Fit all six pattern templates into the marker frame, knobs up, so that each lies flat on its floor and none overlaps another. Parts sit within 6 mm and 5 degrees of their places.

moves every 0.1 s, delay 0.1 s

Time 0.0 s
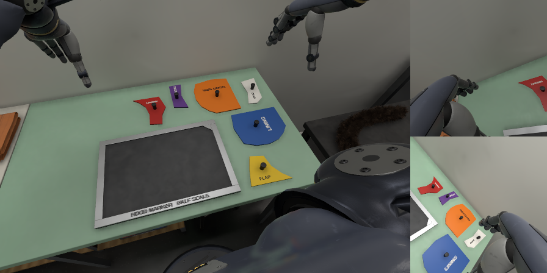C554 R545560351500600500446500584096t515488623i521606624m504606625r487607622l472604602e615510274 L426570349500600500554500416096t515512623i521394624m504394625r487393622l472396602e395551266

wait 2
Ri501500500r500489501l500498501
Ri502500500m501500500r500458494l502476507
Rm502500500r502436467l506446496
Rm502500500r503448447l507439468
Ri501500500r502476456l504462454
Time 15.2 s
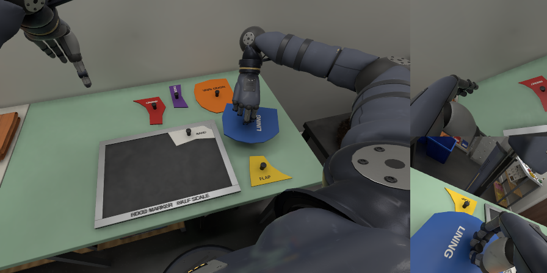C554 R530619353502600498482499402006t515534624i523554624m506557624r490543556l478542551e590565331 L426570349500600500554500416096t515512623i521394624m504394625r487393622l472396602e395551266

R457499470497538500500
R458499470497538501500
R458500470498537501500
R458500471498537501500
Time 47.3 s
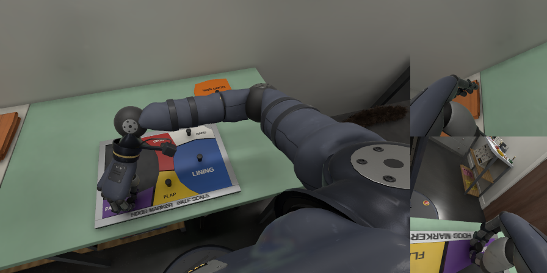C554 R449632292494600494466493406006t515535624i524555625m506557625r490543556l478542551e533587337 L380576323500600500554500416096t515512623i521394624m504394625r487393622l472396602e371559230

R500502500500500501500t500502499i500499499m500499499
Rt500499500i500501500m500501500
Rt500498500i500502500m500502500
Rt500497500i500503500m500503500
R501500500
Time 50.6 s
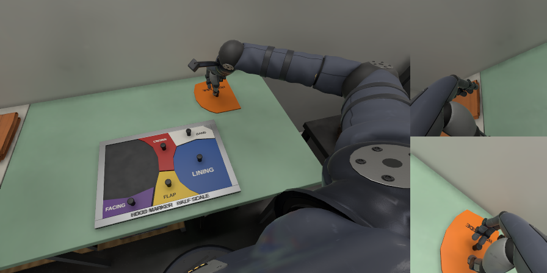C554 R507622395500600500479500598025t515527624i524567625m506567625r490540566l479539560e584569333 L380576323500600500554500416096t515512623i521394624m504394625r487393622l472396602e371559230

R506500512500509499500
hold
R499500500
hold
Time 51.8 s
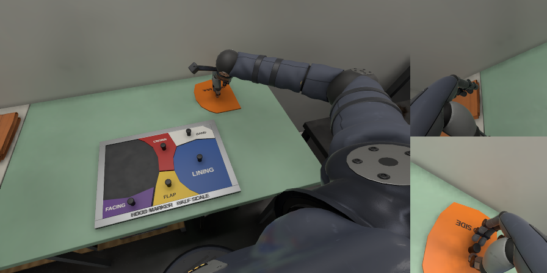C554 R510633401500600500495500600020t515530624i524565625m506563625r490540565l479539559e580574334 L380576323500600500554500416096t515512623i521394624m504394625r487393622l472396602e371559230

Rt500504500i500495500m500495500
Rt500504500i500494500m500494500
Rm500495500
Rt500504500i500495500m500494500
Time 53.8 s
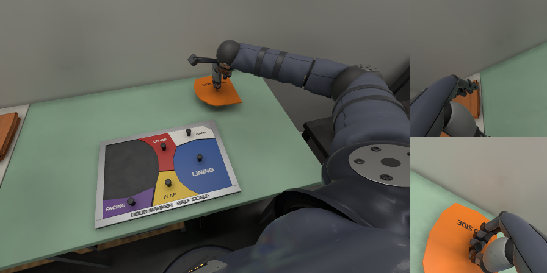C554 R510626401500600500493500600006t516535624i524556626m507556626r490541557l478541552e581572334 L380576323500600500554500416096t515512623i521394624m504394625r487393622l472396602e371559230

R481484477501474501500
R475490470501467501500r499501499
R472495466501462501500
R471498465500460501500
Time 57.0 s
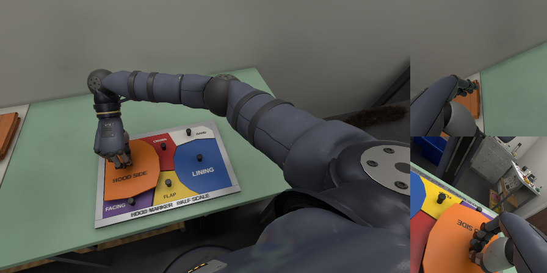C554 R442628320504600491509491401005t515535624i524555625m506555625r490543556l478541551e509577334 L380576323500600500554500416096t515512623i521394624m504394625r487393622l472396602e371559230

R500505500
R499503502
R497501503
R494499505
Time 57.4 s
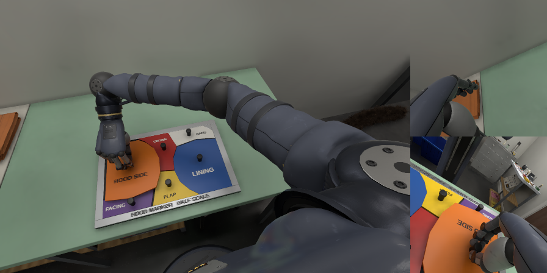C554 R441631321504600491509491401005t515535624i524555625m506555625r490543556l478541551e509578333 L380576323500600500554500416096t515512623i521394624m504394625r487393622l472396602e371559230

R493499505
R495499504
R497499503
R499500502501500502500
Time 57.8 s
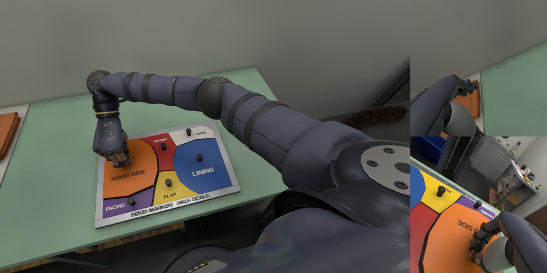C554 R439631323504600491509491401005t515535624i524555625m506555625r490543556l478541551e506577332 L380576323500600500554500416096t515512623i521394624m504394625r487393622l472396602e371559230

R501502500501500503500
R501504500501500503500
R501504500501500503500t500508498i499496499m500494497
R501503500t500502499i500499499m500498499
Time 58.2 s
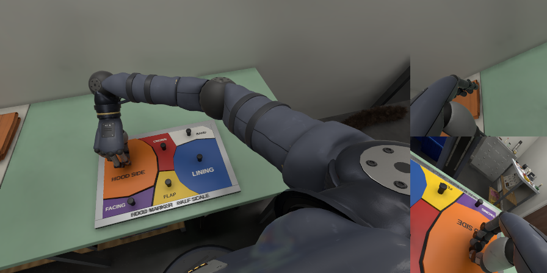C554 R439632323500600492509492401005t515535624i524556626m506555626r490543556l478541551e507578332 L380576323500600500554500416096t515512623i521394624m504394625r487393622l472396602e371559230

Rt500499500i500501500m500501500
Rt500498500i500502500m500502500
Rt500497500i500503500m500503500
Rt500496500i500504500m500504500
Rt500497500
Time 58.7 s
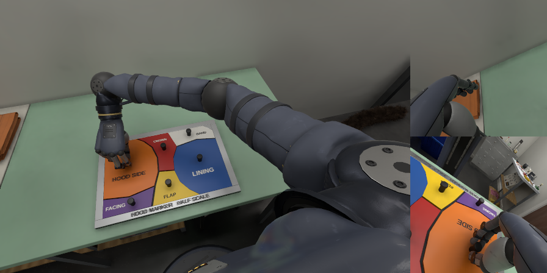C554 R439632323499600493509493401010t515533624i525558626m506558626r490543556l478541551e508579333 L380576323500600500554500416096t515512623i521394624m504394625r487393622l472396602e371559230

Rt500499500i500503500m500504500r500499502l500500501
Ri499502500r500497503
Rt500501500i499501500r500498506l501498505
Rr500500504l500499503
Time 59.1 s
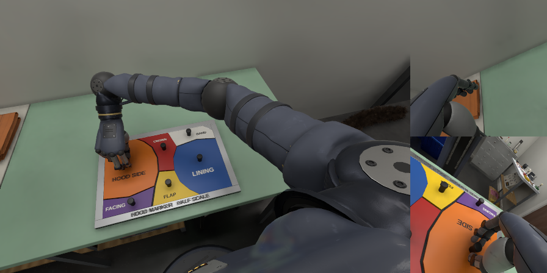C554 R439632323499600493509493401017t515530624i524562626m506562626r490542558l478541552e508579333 L380576323500600500554500416096t515512623i521394624m504394625r487393622l472396602e371559230

Rr500500503l501498505
Rr500500502l501499504
R500499500501500500500t500496500i500504500m500503500r500500502l501499504
R500494500t500495500i500505500m500504500r500500502l500500502
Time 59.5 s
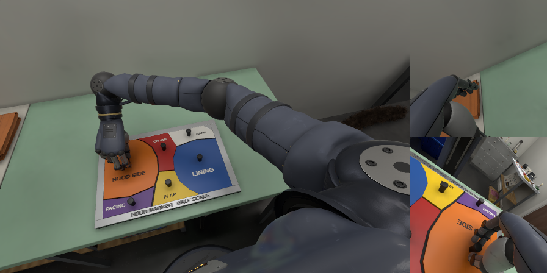C554 R439632323499600493509493401017t515531624i524563626m506563626r490541563l479539557e508579333 L380576323500600500554500416096t515512623i521394624m504394625r487393622l472396602e371559230

R501488499502500500500r500500502
R501481499503500500500
R500477500504500499500t500497500i500502500m500503500r500500502
R503472503503500499500t500489500i500510500m500511500e503483508
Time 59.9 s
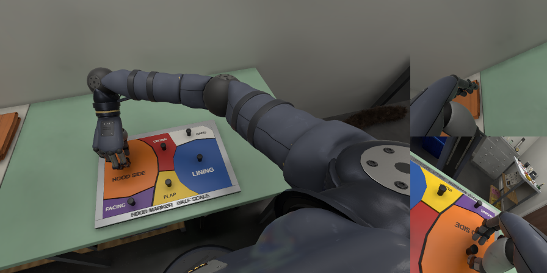C554 R439628323499600496509496401026t515526624i524567626m506567626r490541565l478539559e509577334 L380576323500600500554500416096t515512623i521394624m504394625r487393622l472396602e371559230

R507469506502500499500t500490500
R516466515
R523465522501500500500
R527470526
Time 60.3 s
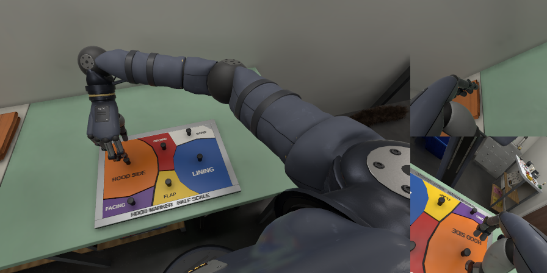C554 R442614326500600500509500400045t515517624i524577626m506577626r490541566l478539559e513570338 L380576323500600500554500416096t515512623i521394624m504394625r487393622l472396602e371558230

R527476525
R522485521e518490507
R515491515e511487506
R508496507
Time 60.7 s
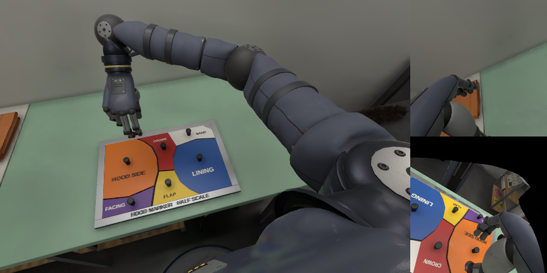C554 R453604337499600500509500400046t515516624i524577626m506578626r490541566l478539559e522564342 L380576323500600500554500416096t515512623i521394624m504394625r487393622l472396602e371558230

hold
R500500500
hold
hold
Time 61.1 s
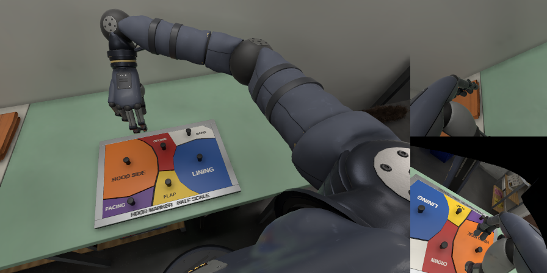C554 R455603339500600500509500400046t515516624i524577626m506578626r490541566l478539559e523562343 L380576323500600500554500416096t515512623i521394624m504394625r487393622l472396602e371558230

hold
hold
hold
hold
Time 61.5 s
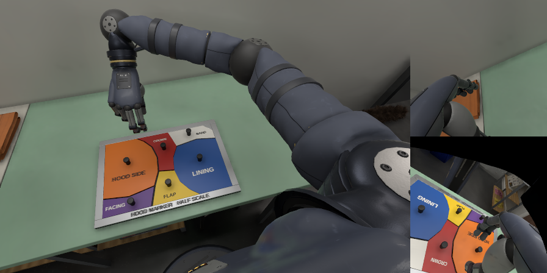C554 R455603339500600500509500400046t515516624i524577626m506578626r490541566l478539559e523562343 L380576323500600500554500416096t515512623i521394624m504394625r487393622l472396602e371558230

hold
hold
hold
hold
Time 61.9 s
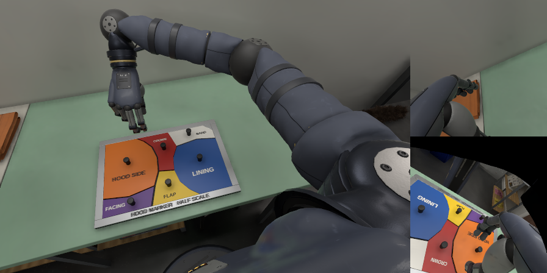C554 R455603339500600500509500400046t515516624i524577626m506578626r490541566l478539559e523562343 L380576323500600500554500416096t515512623i521394624m504394625r487393622l472396602e371558230

done
